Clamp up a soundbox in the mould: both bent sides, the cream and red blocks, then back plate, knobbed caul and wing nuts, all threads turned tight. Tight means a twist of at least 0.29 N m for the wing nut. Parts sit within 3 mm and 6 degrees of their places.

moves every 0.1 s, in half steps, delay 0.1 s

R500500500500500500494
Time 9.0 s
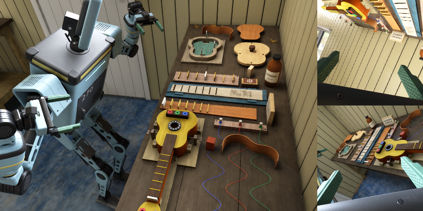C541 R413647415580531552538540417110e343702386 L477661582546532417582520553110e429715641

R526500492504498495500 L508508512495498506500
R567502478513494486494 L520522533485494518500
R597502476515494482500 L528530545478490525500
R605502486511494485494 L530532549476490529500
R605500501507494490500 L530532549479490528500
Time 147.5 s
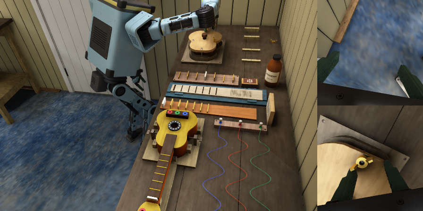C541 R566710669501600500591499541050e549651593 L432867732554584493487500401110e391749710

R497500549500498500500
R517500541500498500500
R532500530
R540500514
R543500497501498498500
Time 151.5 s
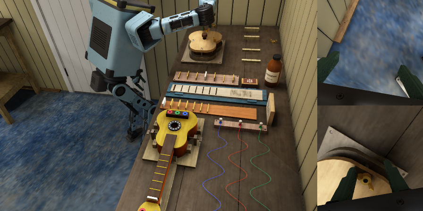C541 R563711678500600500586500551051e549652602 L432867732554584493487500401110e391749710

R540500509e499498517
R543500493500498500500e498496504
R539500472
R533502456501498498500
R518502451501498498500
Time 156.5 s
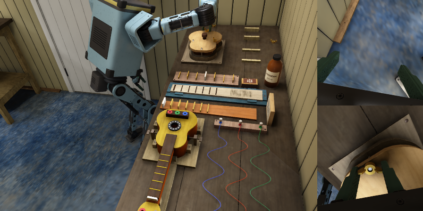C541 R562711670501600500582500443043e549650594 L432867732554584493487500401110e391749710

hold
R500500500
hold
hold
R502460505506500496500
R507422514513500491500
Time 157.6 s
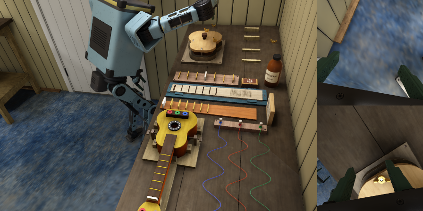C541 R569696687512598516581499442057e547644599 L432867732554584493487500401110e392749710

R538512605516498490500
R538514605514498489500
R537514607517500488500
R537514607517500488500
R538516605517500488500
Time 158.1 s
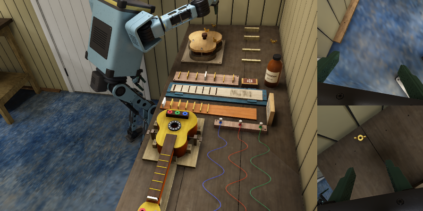C541 R578699715521593530582500443057e546648622 L432867732554584493487500401110e391749710

R534530594514500489500
R529550581514500489500
R522570554
R512584527
R505590509
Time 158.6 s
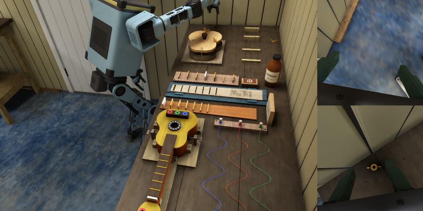C541 R585711735528588539582499443057e538659643 L432868732554584493487500401110e391749710

R501586503
R500552500
R500518500
hold
hold
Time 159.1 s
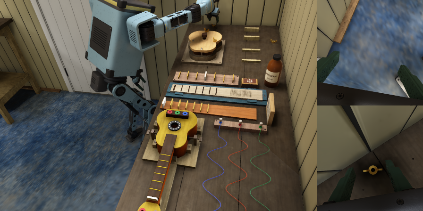C541 R585726736529588539582499443057e537668645 L432867732554584493487500401110e391749710

R501508498500510500500
R503516497500520500500
R501528498500516500500
R500538500
R500538500
R501530498
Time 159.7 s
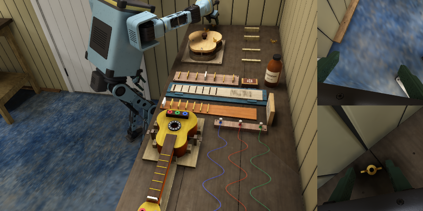C541 R586731735532588536576499435057e536670646 L432867732554584493487500401110e391749710

R500516500
R500506500
hold
R500500500500500500460
R500500500500500500460
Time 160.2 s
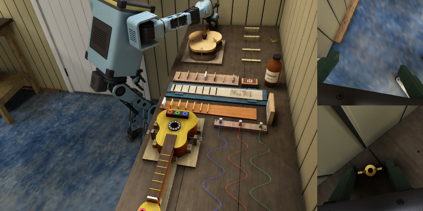C541 R586735735532588536576499435057e536672647 L432867732554584493487500401110e391749710

R500500500500500500460
R500500500500500500490
R500500500500500500490
R500500500500500500490
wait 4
R500460500e504470495
R500420500
R501398498
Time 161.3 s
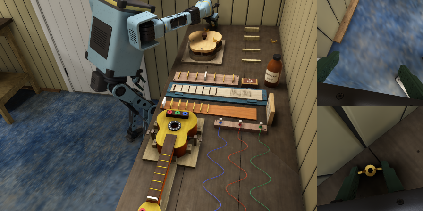C541 R586733735532588536576499435041e536670646 L432868732554584493487500401110e391749710

R497406497
R498404499
R496408494500502500500
R488422477500508500500
R481436460500516500500
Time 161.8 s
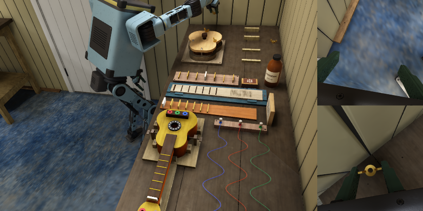C541 R585707735533587536576499435041e537656644 L432867732554584493487500401110e391749710

R474460446500524500500
R470482436500532500500
R465496427499536502500
R461498421499536502500
R459500420499536502500e508466444
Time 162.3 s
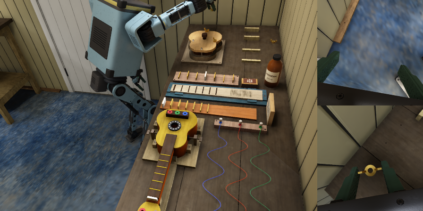C541 R578697720541587528558499419041e542645629 L432867732554584493487500401110e391749710

R459502420499536502500
R461502421499536502500
R461502421498536499500
R461502421498536499500
R459500422499536502500
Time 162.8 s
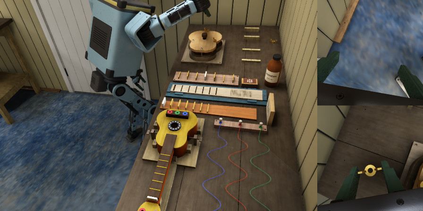C541 R568697699547587514528499404041e544638614 L432867732554584493487500401110e391749710

R459500420499538502500e498482460
R459502420499538502500e496482465
R459500422499536502500
R459500422499536502500
R457500421500536500500
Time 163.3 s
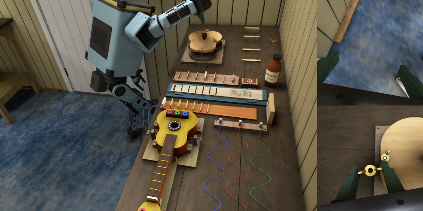C541 R557696678549587498495500400041e544634604 L432868732554584493487500401110e391750709

R457502421498536499500
R457500421497536501500e495490467
R457500421499536502500
R457500421499538502500
R458504424499536502500
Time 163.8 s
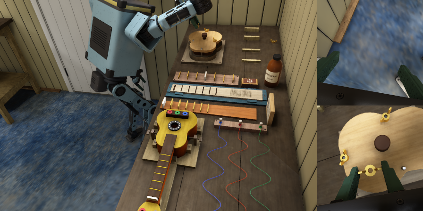C541 R545696656546587482463501407041e543632593 L432867732554584493487500401110e391749710

R466514439499528502500
R475524454499522502500
R487520476
R494508493500504500500
hold
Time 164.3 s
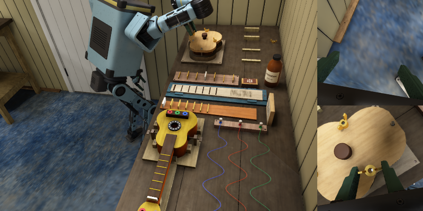C541 R537700642539588472443500418041e543635586 L432867732554584493487500401110e391749710

hold
R501516503e500500509
R503534503498500499500
R502536501
R500528500500498500500
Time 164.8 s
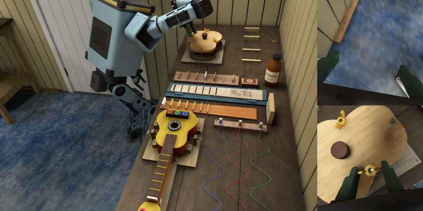C541 R537704642540587472442500418041e544635588 L432867732554584493487500401110e391749710

R498524499
R500520500
R500512500
hold
hold
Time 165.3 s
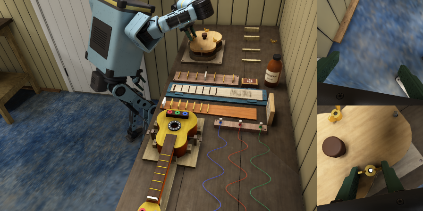C541 R537709642540587472443500418041e545638590 L432867732554584493487500401110e391749710

R500504500500500500510
hold
hold
hold
R500498500506500507500
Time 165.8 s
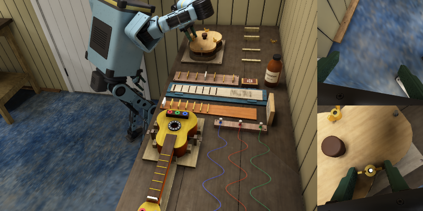C541 R537710642540587472443500418051e545638590 L432867732554584493487500401110e391749710

R499498502514500517500
R499500502519500526500
R497500501522500530500
R499500502522500530500
R499500502522500530500e487522441
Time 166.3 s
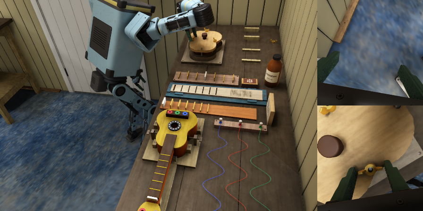C541 R537709642522596485443500418051e544642578 L432867732554584493487500401110e391749710

R490500508520500529500
R477498518517500525500
R475500530511500518500
R493500541
R511500544501496503500
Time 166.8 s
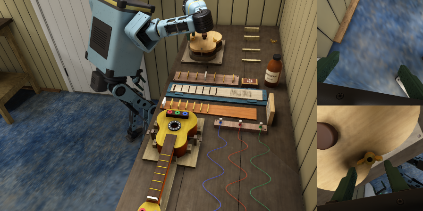C541 R533709647501600499443500418051e543647570 L432867732554584493487500401110e392749711

R519500541502492501500
R525500531500488500500
R533500519500488500500
R538500504500488500500
R543500487500488500500
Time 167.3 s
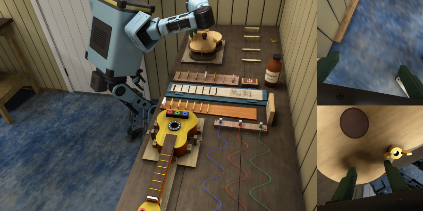C541 R540709655500600499450499413051e545646579 L432867732554584493487500401110e392749711

R538500473501488498500e493504473
R528500467501488498500 Le496502494
R510500463500488500500
R491502461500486500500
R478500466500486500500
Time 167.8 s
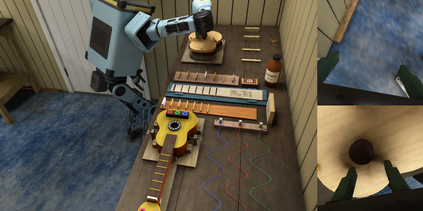C541 R546709648500600500460500408051e544648571 L432868732554584493487500401110e391749710

R468500474500488500500
R457500489500488500500
R445500506498488499500
R447502520498488499500
R460502530499488502500e510480535
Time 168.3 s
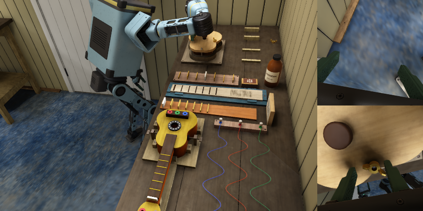C541 R536709645501600500471500404051e542649567 L432867732554584493487500401110e391749710

R479500537499488502500
R494498541500488500500
R509500539502488501500
R523500532502488501500
R523500522500490500500
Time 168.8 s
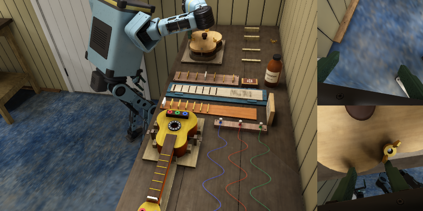C541 R533710654500600500482500402051e545645578 L432867732554584493487500401110e391749710

R514500508
hold
hold
hold
R523500497500494500500
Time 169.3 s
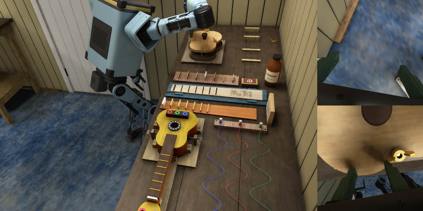C541 R535710656500600500485500401051e546646580 L432867732554584493487500401110e391749710

R543500493500488500500
R543500482500488500500
R532500473500488500500
R516502465500488500500
R500502461500486500500
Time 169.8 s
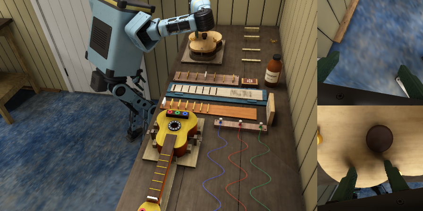C541 R544710652500600500495500400051e545648576 L432867732554584493487500401110e391749710

R484500462500486500500
R468500468500488500500e487500470
R454500481500488500500
R444500492498488499500
R448500507498488499500
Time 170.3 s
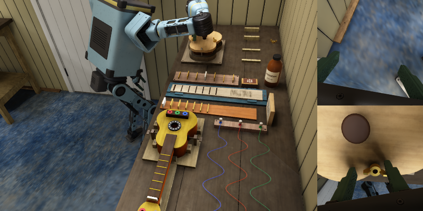C541 R537710644500600500507500400051e542649567 L432867732554584493487500401110e391750710

R458500520500488500500
R473502531500488500500
R485502537500486500500
R504500539499488502500
R518500537501488503500
